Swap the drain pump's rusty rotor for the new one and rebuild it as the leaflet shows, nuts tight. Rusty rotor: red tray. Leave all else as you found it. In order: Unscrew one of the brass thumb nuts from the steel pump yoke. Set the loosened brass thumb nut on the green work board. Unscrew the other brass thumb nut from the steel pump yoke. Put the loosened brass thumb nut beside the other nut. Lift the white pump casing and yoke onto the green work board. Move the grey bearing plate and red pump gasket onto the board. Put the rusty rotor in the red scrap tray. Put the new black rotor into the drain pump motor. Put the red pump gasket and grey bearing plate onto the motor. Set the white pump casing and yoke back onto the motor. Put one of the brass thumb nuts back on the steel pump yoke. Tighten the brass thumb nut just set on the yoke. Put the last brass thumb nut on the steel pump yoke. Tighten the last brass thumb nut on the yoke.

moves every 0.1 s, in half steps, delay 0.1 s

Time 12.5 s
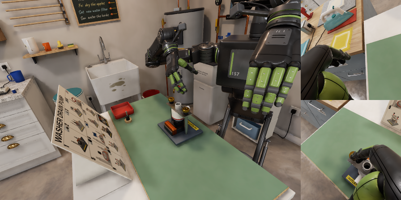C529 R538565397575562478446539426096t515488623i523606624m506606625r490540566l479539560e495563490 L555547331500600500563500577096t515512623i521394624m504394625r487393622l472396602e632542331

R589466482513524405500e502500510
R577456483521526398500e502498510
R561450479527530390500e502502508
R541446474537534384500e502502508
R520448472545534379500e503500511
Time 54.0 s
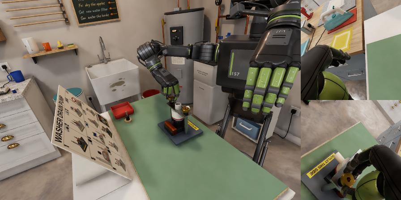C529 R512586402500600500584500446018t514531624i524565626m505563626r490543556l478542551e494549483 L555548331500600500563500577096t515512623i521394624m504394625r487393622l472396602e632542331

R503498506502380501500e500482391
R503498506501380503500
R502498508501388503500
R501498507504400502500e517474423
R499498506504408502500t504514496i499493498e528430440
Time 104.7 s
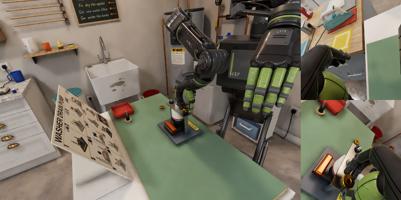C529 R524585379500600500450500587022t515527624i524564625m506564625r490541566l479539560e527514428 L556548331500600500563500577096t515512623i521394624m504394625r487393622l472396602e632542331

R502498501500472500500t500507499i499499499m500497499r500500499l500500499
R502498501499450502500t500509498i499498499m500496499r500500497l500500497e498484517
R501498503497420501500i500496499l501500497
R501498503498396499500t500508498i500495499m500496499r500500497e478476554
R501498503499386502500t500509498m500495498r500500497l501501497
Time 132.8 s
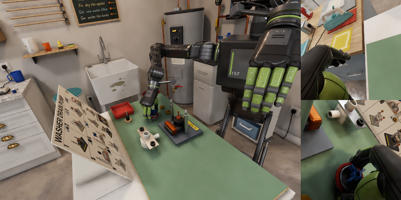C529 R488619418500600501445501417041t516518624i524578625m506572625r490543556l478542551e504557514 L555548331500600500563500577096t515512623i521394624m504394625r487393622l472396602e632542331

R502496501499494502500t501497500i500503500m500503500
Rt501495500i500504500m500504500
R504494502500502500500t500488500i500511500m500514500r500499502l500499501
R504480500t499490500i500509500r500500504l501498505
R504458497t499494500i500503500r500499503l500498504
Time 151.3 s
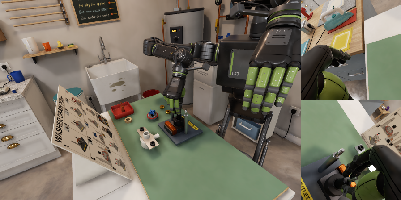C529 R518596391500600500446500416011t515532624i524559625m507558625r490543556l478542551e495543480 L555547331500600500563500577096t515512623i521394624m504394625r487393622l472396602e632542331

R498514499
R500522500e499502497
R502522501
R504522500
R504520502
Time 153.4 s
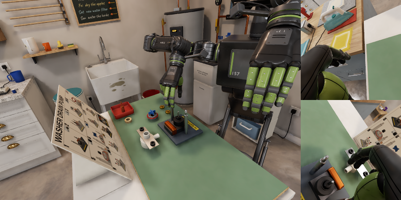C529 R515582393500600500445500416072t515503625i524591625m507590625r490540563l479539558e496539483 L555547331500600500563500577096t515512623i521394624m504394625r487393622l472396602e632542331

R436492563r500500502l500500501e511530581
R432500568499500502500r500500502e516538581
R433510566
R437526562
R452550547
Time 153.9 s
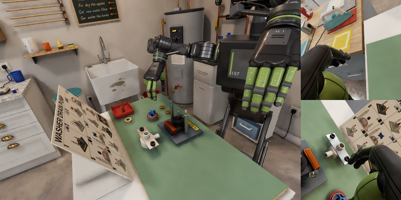C529 R497583410500600500445500416072t515504624i524591625m507590625r490540566l479539560e500547504 L555547331500600500563500577096t515512623i521394624m504394625r487393622l472396602e632542331

R466570534
R477582522
R485580515
R493562510
R496542507
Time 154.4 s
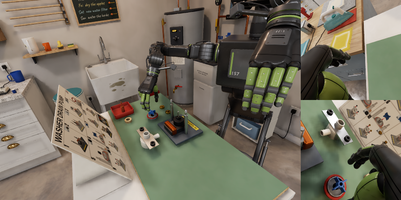C529 R489603418500600501446501416072t515504624i524591626m507591625r490540566l479539560e504556515 L555548331500600500563500577096t515512623i521394624m504394625r487393622l472396602e632542331

R500518504
hold
hold
hold
R501512498
R500528496
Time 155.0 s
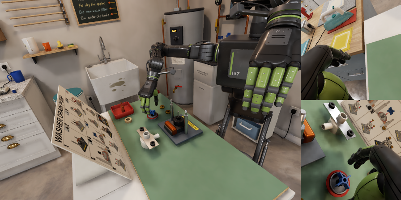C529 R488607418500600500445500416072t515504624i524591626m507591625r490540566l479539560e505557516 L555548331500600500563500577096t515512623i521394624m504394625r487393622l472396602e632542331

R502542496
R502546496
R501538498
R503524499
R503510499
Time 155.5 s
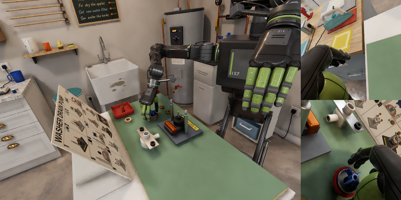C529 R488617417500600500446500416072t515504624i524591626m507591625r490540566l479539560e504558514 L555548331500600500563500577096t515512623i521394624m504394625r487393622l472396602e632542331

hold
R502498501
hold
R504498502
hold
Rt500505500i500495500m500495500
hold
Rt500505500i500496500m500495500
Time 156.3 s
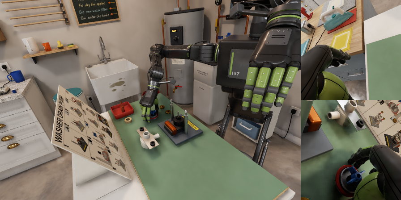C529 R488619417500600500445500416070t515505624i524590626m507589625r490540566l479539560e504558514 L555548331500600500563500577096t515512623i521394624m504394625r487393622l472396602e632542331

Rt500504500i500495500m500495500
Rt500504500m500495500
Rt500504500i500495500m500495500
Rt500504500i500495500m500495500
Rt500504500i500495500m500495500
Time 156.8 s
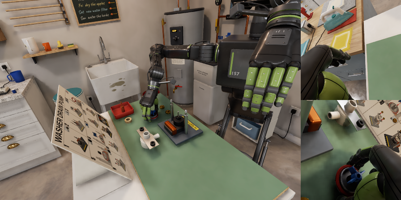C529 R488619417500600500445500416054t515512624i524582626m507581625r490540566l479539560e504558514 L555548331500600500563500577096t515512623i521394624m504394625r487393622l472396602e632542331

Rt500504500i500495500m500495500
Rt500499500i499500500m500495500
Rt499500500i499499500m499500500
Rt500505500i499497500m499500500r500500499l500500499
Rt501511499i500495499m500498499r500500497l500500497
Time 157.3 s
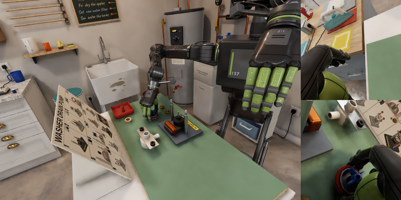C529 R488619417500600500445500416049t515512624i524578626m506575625r490540566l479539560e504558514 L555548331500600500563500577096t515512623i521394624m504394625r487393622l472396602e632542331

Rt501510499l501500497
Rt501509499i500494499m500496499r500500497
Ri499493499r500500497l501501498
Rl500500498
Rt501508499r500500497l500500498
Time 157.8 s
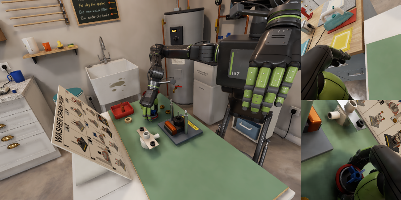C529 R488619417500600500445500416043t515517624i524577625m506573624r490540562l479539556e504558514 L555548331500600500563500577096t515512623i521394624m504394625r487393622l472396602e632542331

Rm500499500r500500497l500500498
hold
Rr500501498l500501498
R503488499
R503474499
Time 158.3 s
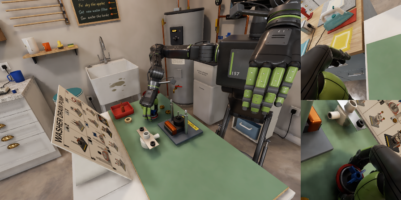C529 R488619417500600500445500416042t515517624i524577625m506572624r491540558l479540553e504558514 L555548331500600500563500577096t515512623i521394624m504394625r487393622l472396602e632542331

R505454498r499501499l500501499
R507436495501500498500
R511422492502500496500
R512412491502500496500r500501499e496476486
R511410492502500496500
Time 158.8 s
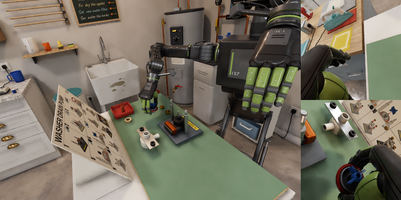C529 R489606416501600501445501416042t515517624i524577625m506572624r490541557l478541552e504557514 L555547331500600500563500577096t515512623i521394624m504394625r487393622l472396602e632542331

R512406491502498496500
R518418487503498495500
R527432478503500495500
R538452468
R551470455502500496500
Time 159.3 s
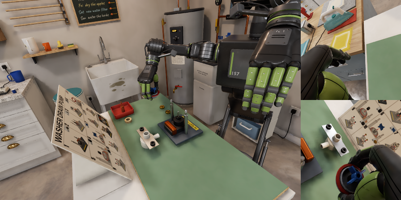C529 R493584413505600503446505416042t515517624i524577625m506572624r490542556l478541551e501550508 L555547331500600500563500577096t515512623i521394624m504394625r487393622l472396602e632542331

R563486445502500496500
R571494440502500496500e486460433
R570500442502500496500
R563504445
R553520456
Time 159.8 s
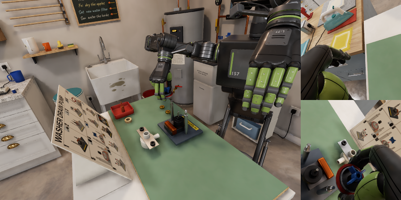C529 R508581399508600504446508416042t515517624i524577625m506572624r490542556l478541551e497540491 L555548331500600500563500577096t515512623i521394624m504394625r487393622l472396602e632542331

R540536467
R527546480
R515552490
R506546497
R504534500
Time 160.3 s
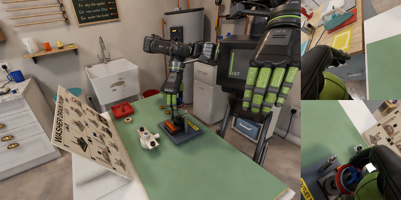C529 R517591390508600504446508416042t515517624i524577625m506572624r490542556l478541551e496541480 L555548331500600500563500577096t515512623i521394624m504394625r487393622l472396602e632542331

R504518502
R502506501
hold
hold
R502498501
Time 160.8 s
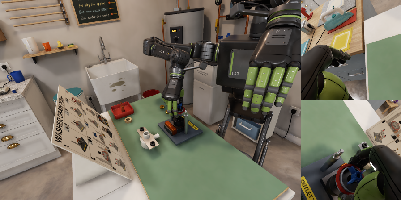C529 R518596390508600504446508416042t515517624i524577625m506572624r490542556l478541551e495543480 L555548331500600500563500577096t515512623i521394624m504394625r487393622l472396602e632542331

Re501492503
R504502502
R504506502
R504508502
R502508501
R502508501
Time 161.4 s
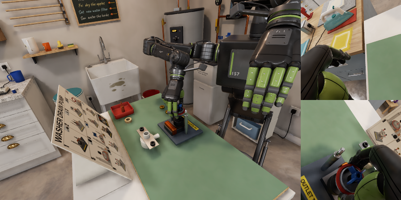C529 R518598391508600504446508416042t515517624i524577625m506572624r490542556l478541551e495543480 L555548331500600500563500577096t515512623i521394624m504394625r487393622l472396602e632542331

R502508501
R502508501
R502508501
R502508501
R504508502
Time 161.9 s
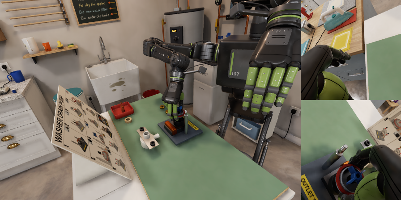C529 R517600391508600504446508416042t515517624i524577625m506572624r490542556l478541551e495544480 L555548331500600500563500577096t515512623i521394624m504394625r487393622l472396602e632542331

R504508500
R503508499
R502506501
hold
hold
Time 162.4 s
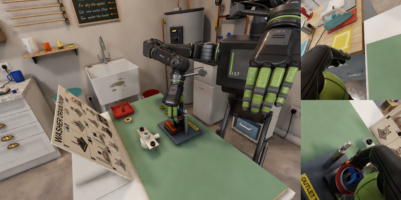C529 R517603391508600504446508416042t515517624i524577625m506572624r490542556l478541551e495545480 L555548331500600500563500577096t515512623i521394624m504394625r487393622l472396602e632542331

hold
Rt500504500i500497500
Rt500501500i500499500m500499500
Rt500498500i500502500m500502500
Rt500496500i500504500m500505500
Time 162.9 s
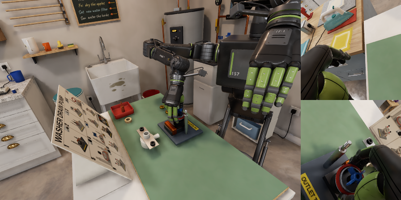C529 R517603391508600504446508416044t515516624i524578625m506572625r490542556l478541551e495545480 L555548331500600500563500577096t515512623i521394624m504394625r487393622l472396602e632542331

Rt500490500i500511500m500514500r500499502l500499502
Rt500488500i500513500m500514501r500497503l500499504
Rt500492500i500507500r500499506l500499503
Rm500504500r500500504l501499505
Rm500502500r500499503
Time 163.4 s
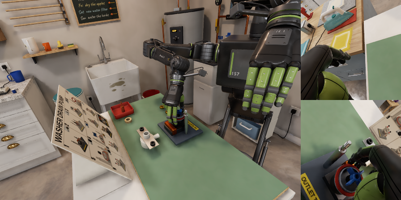C529 R517603391508600504446508416070t515504624i524590625m506588625r490540561l478540555e495545480 L555548331500600500563500577096t515512623i521394624m504394625r487393622l472396602e632542331

Rr500500502l501499504
Rr500500502l500500502
Rr500500502l500500501
Rr500500502
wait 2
R503478499
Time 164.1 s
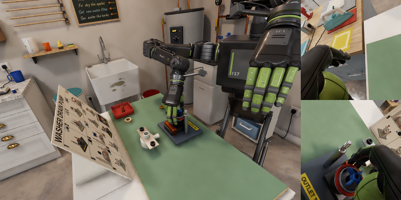C529 R517603391508600504446508416071t515504624i524590625m506589625r490540565l479539559e495545480 L555548331500600500563500577096t515512623i521394624m504394625r487393622l472396602e632542331

R503458499
R502434501
R500422500499500502500
R486424492498500504500e508466502
R468438483497500505500e506474497
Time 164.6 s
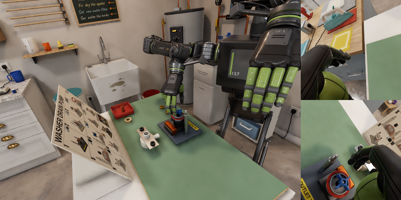C529 R517589390507600503446507416071t515504624i524590625m506589625r490540565l479539559e496541481 L555547331500600500563500577096t515512623i521394624m504394625r487393622l472396602e632542331

R448466474
R436494468500500504500
R425514462499500506500
R420524459497500505500
R422538463497500505500
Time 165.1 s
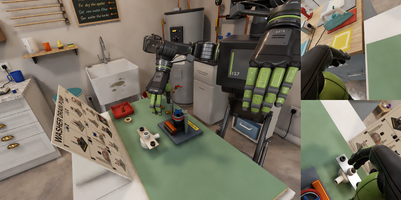C529 R500585382504600502446504416071t515504624i524590625m506589625r490540565l479539559e496539478 L555548331500600500563500577096t515512623i521394624m504394625r487393622l472396602e632542331

R432548466497500505500e495520475
R444556472497500505500e496520478
R455558478497500505500
R467550485
R481536490
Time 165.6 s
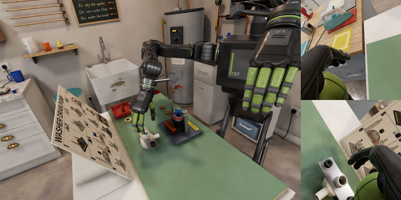C529 R484600374500600501446501416071t515504624i524590625m506589625r490540565l479539559e494545472 L555548331500600500563500577096t515512623i521394624m504394625r487393622l472396602e632542331

R491518495
hold
hold
hold
R506508501500498500500t500512500i500487500m500488500
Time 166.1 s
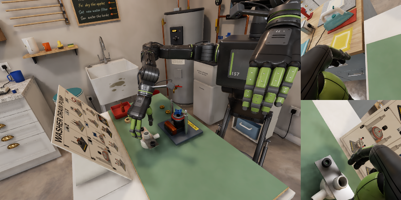C529 R482603373500600501446501416071t515504624i524590625m506589625r490540565l479539559e494547470 L555547331500600500563500577096t515512623i521394624m504394625r487393622l472396602e632542331

R509522500500496500500
R509526500t500512500i500488500m500488500
R506520501t500510500i500490500m500489500
R504510502t500509500i500495500m500495500
Rt500502500i500495500m500495500
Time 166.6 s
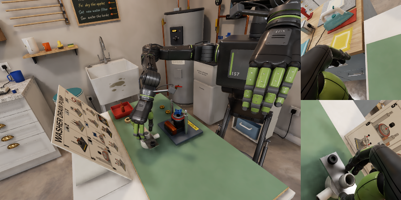C529 R483609373500600501447501415038t515520624i524572625m506572626r490540565l479539559e494550470 L555548331500600500563500577096t515512623i521394624m504394625r487393622l472396602e632542331

Rt500503500
Rm500497499
Rt500504500i500496500m500495500
Rt500505500i500495500m500495500
Rt500505500i500495500m500495500
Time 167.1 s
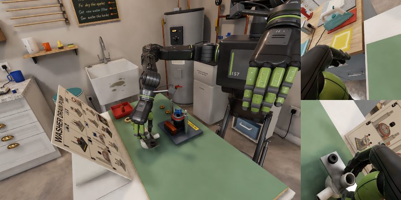C529 R483609373500600501447501415028t515525625i524568625m506567625r490540565l479539559e494550470 L555548331500600500563500577096t515512623i521394624m504394625r487393622l472396602e632542331

R504498500t500505500i500501500m500500499
Rt500505500i500501500m500502500
Rt500501500i500498500m500499500
Rt501507498i499494499m500495499r500501499l500500499
Rt501512496i499492498m500492497r500500497l500500497
Rt501514496i499492498m500492497l501500497
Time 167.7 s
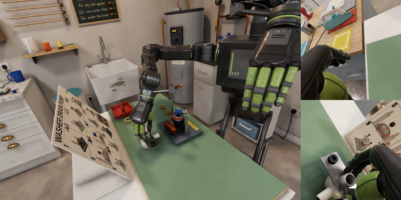C529 R483609373500600501447501415020t515530624i524565626m506565625r490540565l479539559e494550470 L555547331500600500563500577096t515512623i521394624m504394625r487393622l472396602e632542331

Rt502514496i499492498r500500497
Rt502514496m500492498r500500497l501501498
Rt502515496l500500498
Rt502515495m500492497r500500497l500500498
Rt502516495i499492498l500500498
Rr500501497l500501498
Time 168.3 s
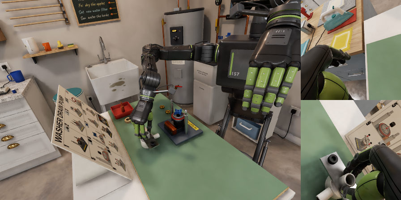C529 R483609373500600501447501415018t515531624i524564625m506564625r491540559l479540554e494550470 L555548331500600500563500577096t515512623i521394624m504394625r487393622l472396602e632542331

R502494501l500501498
R504480502
R504458500r499501499l500501499
R508434502t502518494i498490497m499491496l500501499e504472502
R512416504t502519494m499490496r499501499e505464503
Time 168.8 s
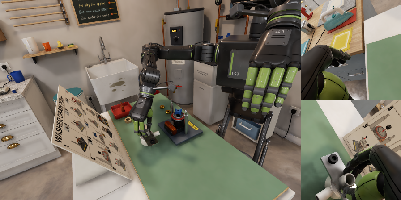C529 R483602373500600501447501415018t515531624i525564626m506564625r490541557l478541551e494547471 L555548331500600500563500577096t515512623i521394624m504394625r487393622l472396602e632542331

R517406507r500502499e507462508
R524404511e508464506
R536418517500502500500e507470513
R549438524e506476514
R566462533e505482521
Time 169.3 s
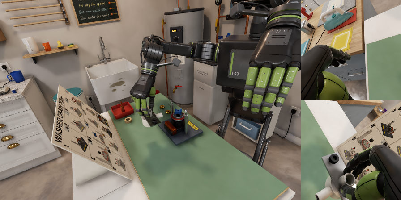C529 R489582376500600500447500416018t516531624i524564626m506564625r490543556l478542551e496539473 L555547331500600500563500577096t515512623i521394624m504394625r487393622l472396602e632542331

R581482539e504488522
R588492543e504490522
R586496542500502500500e504490518
R579504538
R565508531
